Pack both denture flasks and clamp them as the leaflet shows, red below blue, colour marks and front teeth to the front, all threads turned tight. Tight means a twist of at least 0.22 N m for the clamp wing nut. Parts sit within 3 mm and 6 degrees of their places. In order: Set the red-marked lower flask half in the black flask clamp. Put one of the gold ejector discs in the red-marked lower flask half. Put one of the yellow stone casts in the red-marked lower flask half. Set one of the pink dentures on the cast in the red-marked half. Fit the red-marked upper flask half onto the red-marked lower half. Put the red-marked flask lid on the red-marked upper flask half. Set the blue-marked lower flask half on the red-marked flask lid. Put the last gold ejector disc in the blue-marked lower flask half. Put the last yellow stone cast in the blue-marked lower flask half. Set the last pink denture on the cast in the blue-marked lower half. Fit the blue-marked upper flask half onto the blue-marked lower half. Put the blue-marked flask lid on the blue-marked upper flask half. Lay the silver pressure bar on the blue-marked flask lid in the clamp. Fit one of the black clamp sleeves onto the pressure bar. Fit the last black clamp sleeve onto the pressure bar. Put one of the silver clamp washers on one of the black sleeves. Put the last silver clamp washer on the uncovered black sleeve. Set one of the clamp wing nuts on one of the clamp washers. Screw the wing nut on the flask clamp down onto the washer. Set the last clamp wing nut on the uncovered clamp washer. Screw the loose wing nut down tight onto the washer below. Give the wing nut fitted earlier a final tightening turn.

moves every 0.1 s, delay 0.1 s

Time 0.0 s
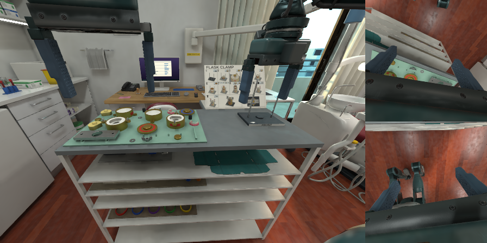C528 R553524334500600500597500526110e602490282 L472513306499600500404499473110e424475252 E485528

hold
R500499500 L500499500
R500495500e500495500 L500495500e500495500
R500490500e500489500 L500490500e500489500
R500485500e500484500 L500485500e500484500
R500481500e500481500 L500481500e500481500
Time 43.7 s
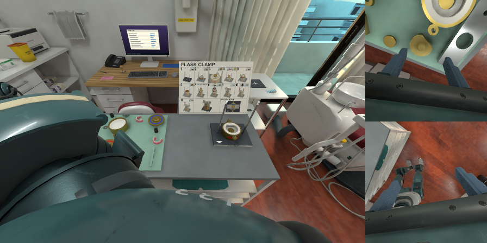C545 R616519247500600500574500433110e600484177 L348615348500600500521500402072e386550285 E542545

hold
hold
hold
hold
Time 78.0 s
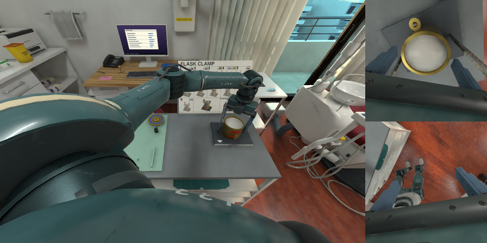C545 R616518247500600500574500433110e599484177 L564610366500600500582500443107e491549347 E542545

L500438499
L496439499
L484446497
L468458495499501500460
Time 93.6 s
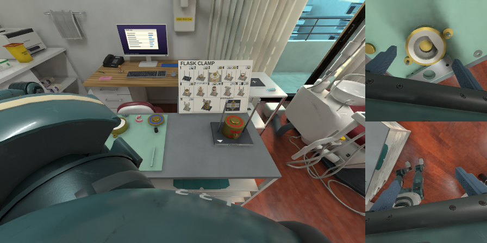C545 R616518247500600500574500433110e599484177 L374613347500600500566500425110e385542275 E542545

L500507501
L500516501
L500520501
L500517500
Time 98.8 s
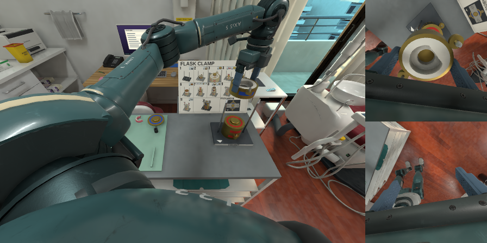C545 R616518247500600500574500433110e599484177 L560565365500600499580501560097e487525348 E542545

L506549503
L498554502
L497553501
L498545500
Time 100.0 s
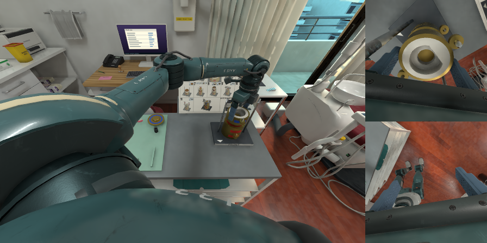C545 R616518247500600500574500433110e599484177 L564600366500600500578500562097e491542348 E542545

L499502500
L499503499
L499503499
L500503499
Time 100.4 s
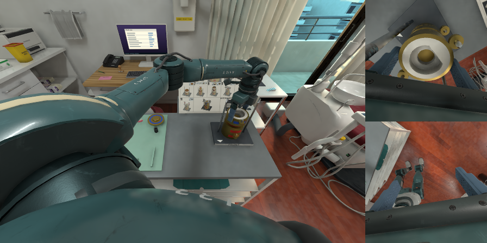C545 R616518247500600500574500433110e599484177 L564602366500600500578500562097e491542348 E542545

L500502500
L500502500
L500503500
L500503499
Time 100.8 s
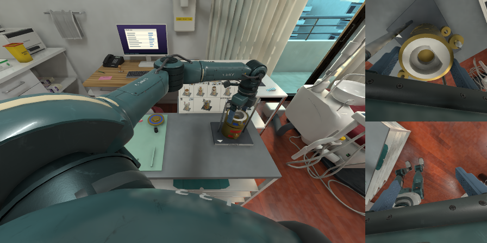C545 R616518247500600500574500433110e599484177 L564604366500600500578500562097e491543348 E542545

L500502499
L500501500
hold
hold
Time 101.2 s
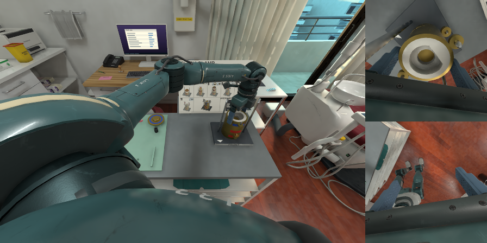C545 R616518247500600500574500433110e599484177 L564605366500600500578500562097e491544348 E542545

hold
L500498500
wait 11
L500500500500500500511
hold
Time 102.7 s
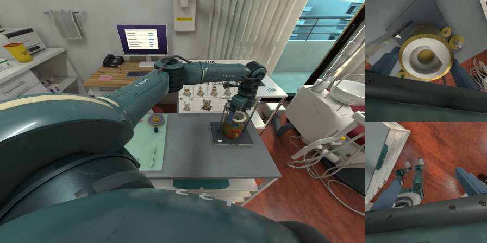C545 R616518247500600500574500433110e599484177 L564605366500600500578500562097e491544348 E542545

hold
hold
L500499499
L499490499
L499478500
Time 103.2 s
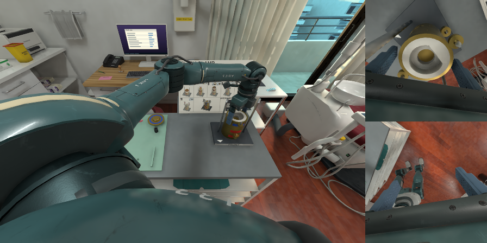C545 R616518247500600500574500433110e599484177 L564605366500600500578500562108e491544348 E542545

L500462500
L500448500
L493441499
L483445498500500500460
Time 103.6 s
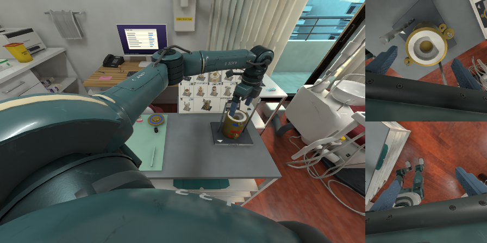C545 R616518247500600500574500433110e599484177 L564589366500600500578500562108e491537348 E542545

L464462497500500500460
L447482495500501501460
L438494495500501501460
L437498494499500500463
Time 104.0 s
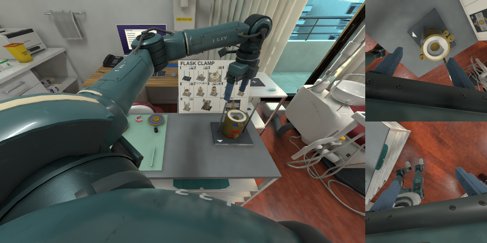C545 R616518247499600500574501433110e599484177 L549572365500600501578500562084e476530352 E542545

L438501493499500500500
L438503493
L439505494
L441508494499501501500
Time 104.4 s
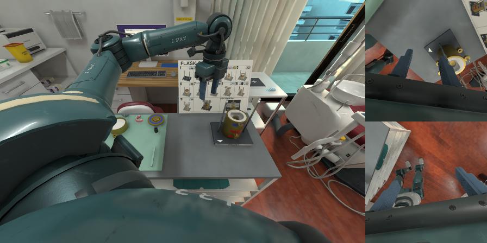C545 R616518247499600500574501433110e599484177 L522572362500600501579499562048e448532352 E542545

L442511494
L443512494
L443513495500501501500
L444513495
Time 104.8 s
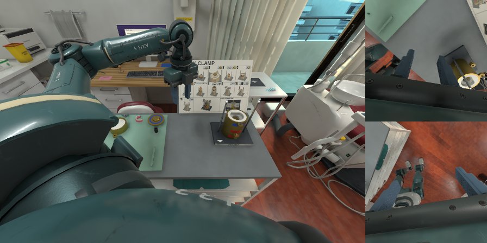C545 R616518247499600500574501433110e599484177 L497576359500600500579500561047e424535344 E542545

L444514494
L444513494
L444513494
Re500500500 L445513495500501500500e466506453
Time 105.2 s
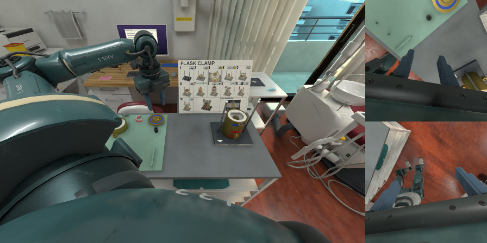C545 R616518247499600500574501433110e599484177 L472582356500600500580500561047e404537327 E542545

L445513495e472508453
L445513494
L444513494
L444512494500501501500
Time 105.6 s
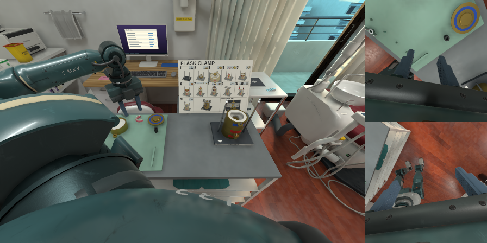C545 R616518247500600500574501433110e599484177 L448588354501600500580499560047e391539306 E542545

L445512495e489501458
L444513494e493503462
L445513494e495504464
L444512494500501501500e497502469
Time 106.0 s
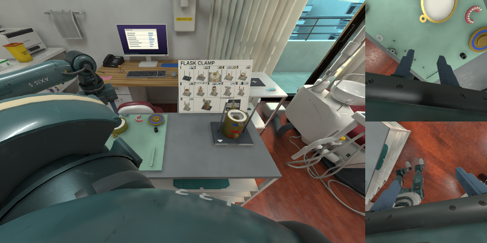C545 R616517247499600500574501433110e599484177 L424593351500600500581500559047e385540287 E542545

L445512495e499501476
L445513494e500502481
L445513494e500501484
L445513494e500501488
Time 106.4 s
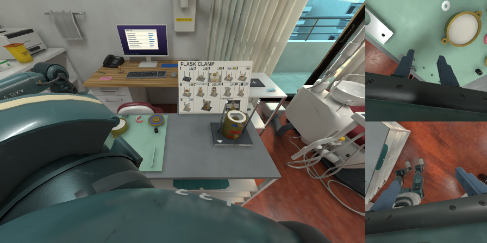C545 R616519247500600500574500433110e599485177 L400600349500600500581500558047e385542275 E542545

L445512495500501500500e500502494
Re500498500 L444512494e500504498
L445512494e500504503
L445513495e501505505
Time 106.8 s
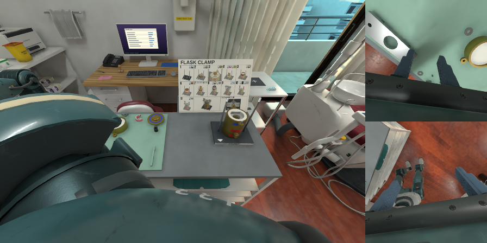C545 R616517247499600500574501433110e599484178 L375604346501600499582500558047e385541272 E542545

L446513495501501501500e500508512
L447512495e500507517
L449512496500501501500e502508522
L454511496
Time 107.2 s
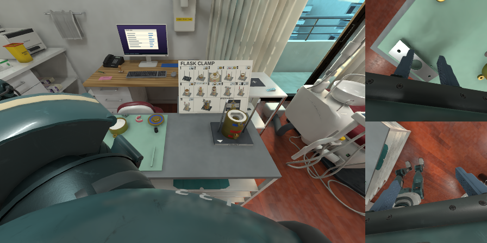C545 R616518247500600500574500433110e599484177 L351610343501600500582499557047e385545277 E542545

L471507498
L490502500
hold
hold
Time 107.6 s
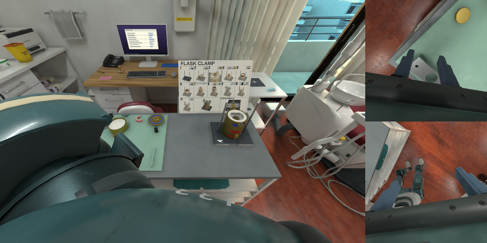C545 R616518247500600500574500433110e599484177 L338613342500600500583500556047e386547285 E542545

hold
hold
L500500501
L500500502
hold
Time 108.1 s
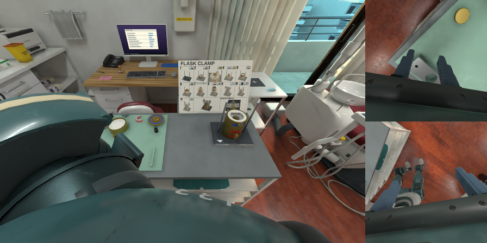C545 R616518247500600500574500433110e599484177 L338613342500600500583500556047e386547285 E542545

hold
hold
hold
B495505492
B487513477
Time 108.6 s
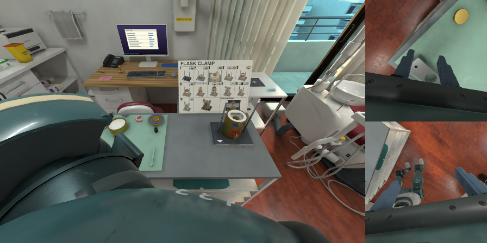C545 R616518247500600500574500433110e599484177 L338613343500600500583500556047e386547285 E542545

B478521463
B473526455
B473527455
B478522462
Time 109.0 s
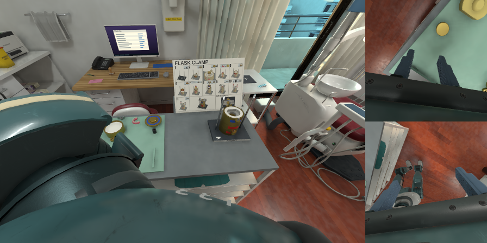C545 R616518247499600500574501433110e599484177 L338613343500600500583500556047e386547285 E542545

L501500500 B486513476
hold
hold
hold
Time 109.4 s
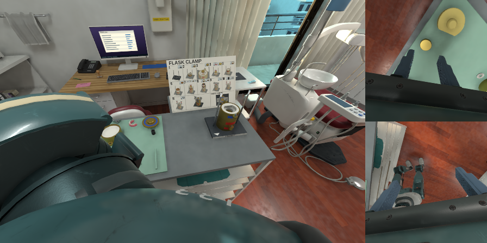C545 R616518247500600500574500433110e600484177 L338614342500600500583500556047e386547285 E542545

hold
hold
hold
hold
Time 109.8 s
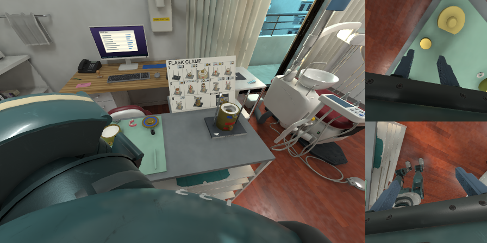C545 R616518247500600500574500433110e599484177 L338614342500600500583500556047e386547285 E542545

L500511500
L499523500
L499530501
L499531501
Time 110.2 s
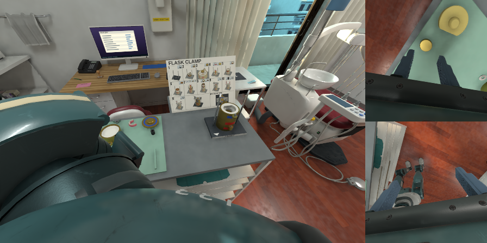C545 R616518247500600500574500433110e599484177 L338618342500600500583500556047e386549286 E542545

L499527501
L499521500
L500511500
L500503500
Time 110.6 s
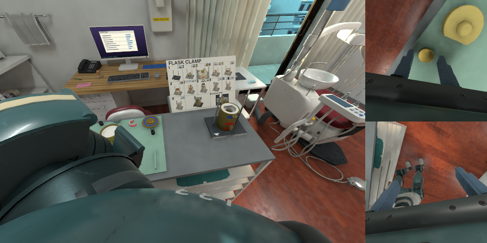C545 R616518247500600500574500433110e599484177 L338630343500600500583500556047e388555290 E542545

hold
L500500499500500500481
L500500500
hold
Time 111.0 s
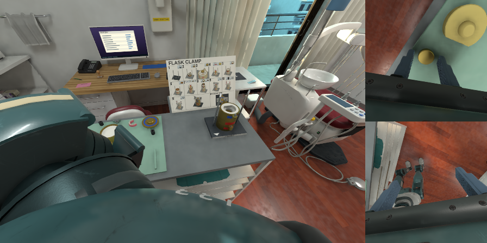C545 R616518247500600500574500433110e599484177 L338631343500600500583500556045e388556290 E542545

hold
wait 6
L500500499
hold
hold
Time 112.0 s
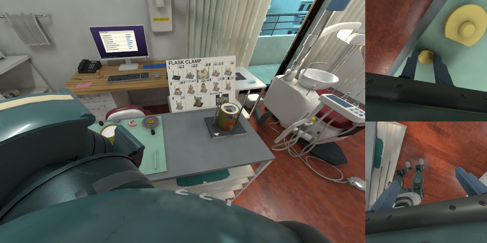C545 R616518247500600500574500433110e599484177 L338631343500600500583500556031e388556290 E542545

hold
L500486500
L501470500
L503455500e494480486
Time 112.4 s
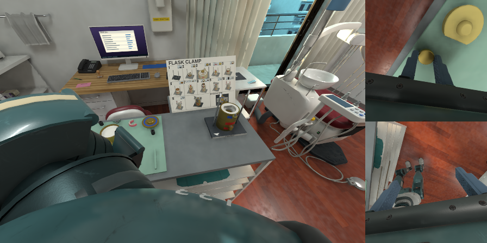C545 R616518247500600500574500433110e599484177 L338627342500600500583500556031e388554289 E542545

L509446501
L527452505500502500500
L545462508500503499500
L556475509500503499500e498490480
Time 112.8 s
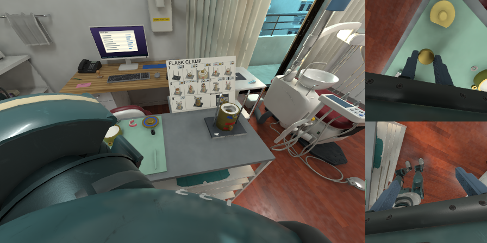C545 R616518247500600500574500433110e599484177 L346606344499600500584501555031e385544281 E542545

L561483510500504499500e499495486
L563487511500504499500e500496491
L564488511499504499500e500497498
L564488511500504499500
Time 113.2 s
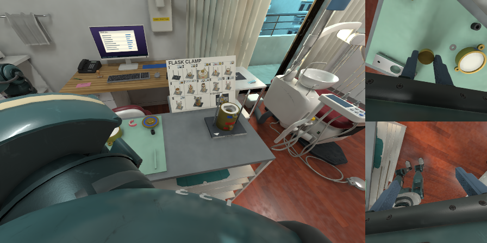C545 R616518247500600500574500433110e599485177 L372598348499600500586501550031e385540274 E542545

L563488511500504499500
L564488511500504499500e500496516
L564488511499504499500e501501523
L563488511500504499500
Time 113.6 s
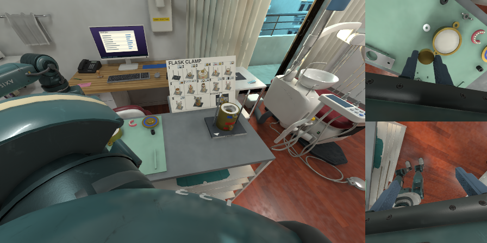C545 R616518247500600500574500433110e599484177 L399593353499600500589501545031e385538278 E542545

L563488511500504499500
L563487510500503499500
L563487511500503499500e510501543
L562488511500504500500e514503547
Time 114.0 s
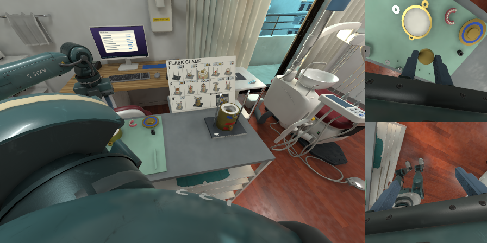C545 R616518247500600500574500433110e599484177 L427587357500600500592500540031e386537291 E542545

L562487511500504500500
L562487510500504499500
L562488510500504499500
L562487510499504500500
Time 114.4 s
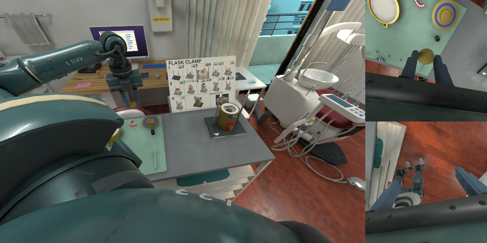C545 R616518247500600500574500433110e599484177 L454582362500600500594500535031e394537313 E542545

L563487510500504500500
L562488511500504499500
L562488511500504499500
L562487510500504499500e552496535
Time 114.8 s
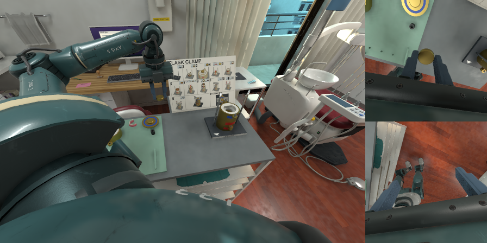C545 R616518247500600500574500433110e599484177 L481576367500600499596500529031e411537335 E542545

L562488510501504500500e555493531
L561490510501503500500e555492525
L560492510500503499500
L559494510500504499500
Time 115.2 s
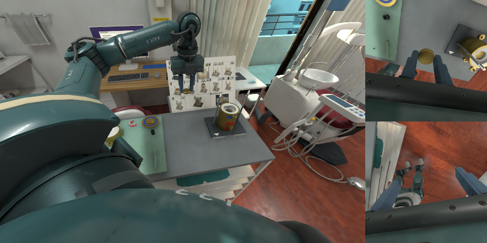C545 R616518247500600500574500433110e599484177 L508571371499600500597501524031e435534349 E542545

L559497509
L558500509501503500500
L557501510501503500500
L557502510500503499500
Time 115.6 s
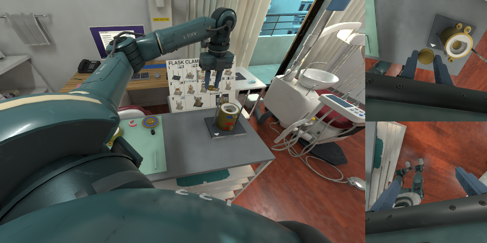C545 R616518247500600500574500433110e599484177 L534570375499600499598501519031e461532353 E542545

L555503510
L546503509501502499500
L534502507
L518501504
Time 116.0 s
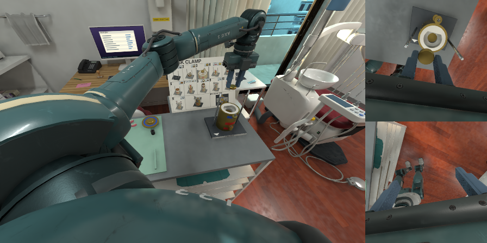C545 R616518247500600500574500433110e599484177 L555571379500600499599501516031e486531349 E542545

L505500503
L499500502
L499500501
hold
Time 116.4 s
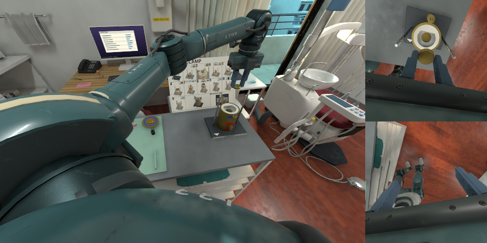C545 R616518247500600500574500433110e599484177 L559571380500600500599500516031e492530347 E542545

hold
L501513500
L502529500
L501543500
L500550500
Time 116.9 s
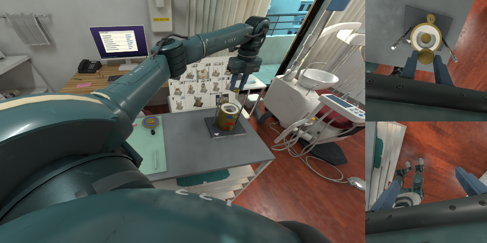C545 R616518247500600500574500433110e599484177 L559577380500600500599500516031e492533348 E542545

L500545500
L500535500
L500519500
hold
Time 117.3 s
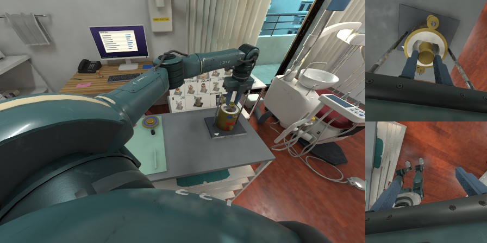C545 R616518247500600500574500433110e599484177 L559596380500600500599500516031e491542348 E542545

hold
hold
L500500500
L500503500
L500505499500501500500
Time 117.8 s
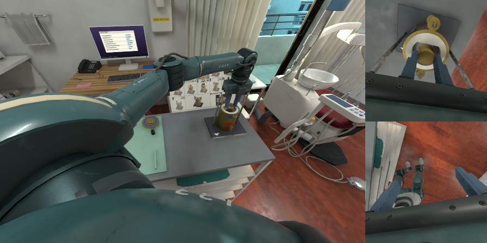C545 R616518247500600500574500433110e599484177 L559598380500600500599500516031e491543348 E542545

L500505499
L500505500
L500505500
L500505500
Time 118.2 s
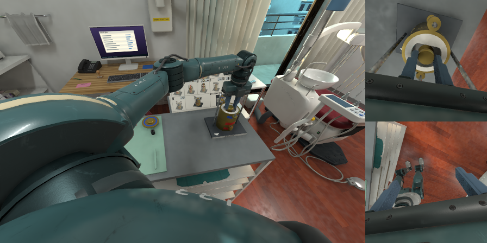C545 R616518247500600500574500433110e599484177 L559600380500600500599500515031e491544348 E542545

L500504500
L500504500
L500505500
L500505500
